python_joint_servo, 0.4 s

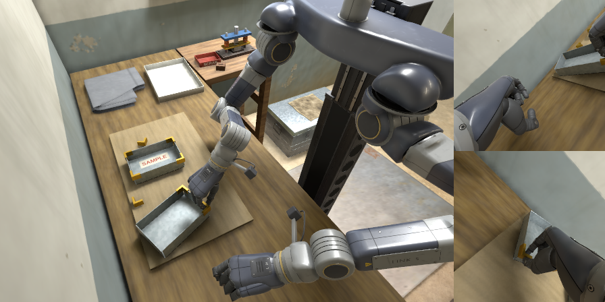R joints 14 34 -69 103 2 -87 49, 457 20 65, 6 0 -100, 98 17 6, 0, tips 15 36 124, 16 55 126, 7 45 63, -10 43 56, -22 42 51. L joints 81 88 -112 108 68 -14 15, 504 268 130, 31 -15 -94, -85 40 -34, 14, tips 18 -26 106, 17 -68 108, 6 -44 74, -10 -40 66, -21 -39 59. Torso joints 568. Base. Camera 609 437 761, -33 -61 -72, -88 48 0
right.servo_j([0.245, 0.592, -1.202, 1.795, 0.028, -1.525, 0.862])
right.gripper.move(0.000)
right.move_thumb(0.015, 0.036, 0.124)
right.move_index(0.016, 0.055, 0.126)
right.move_middle(0.007, 0.045, 0.063)
right.move_ring(-0.010, 0.043, 0.056)
right.move_little(-0.022, 0.042, 0.051)
left.servo_j([1.413, 1.530, -1.946, 1.878, 1.184, -0.236, 0.255])
left.gripper.move(0.014)
left.move_thumb(0.018, -0.026, 0.106)
left.move_index(0.017, -0.068, 0.108)
left.move_middle(0.006, -0.044, 0.074)
left.move_ring(-0.010, -0.040, 0.066)
left.move_little(-0.021, -0.039, 0.059)
torso.move(0.568)
base.move(0.000, 0.000, 0.000)

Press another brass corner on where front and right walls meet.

right.servo_j([0.240, 0.599, -1.194, 1.800, 0.034, -1.537, 0.859])
right.gripper.move(0.006)
right.move_thumb(0.014, 0.032, 0.125)
right.move_index(0.015, 0.060, 0.126)
right.move_ring(-0.010, 0.042, 0.056)
right.move_little(-0.021, 0.041, 0.051)
left.gripper.move(0.015)
left.move_thumb(0.017, -0.027, 0.106)
left.move_index(0.018, -0.067, 0.108)
left.move_little(-0.021, -0.039, 0.060)
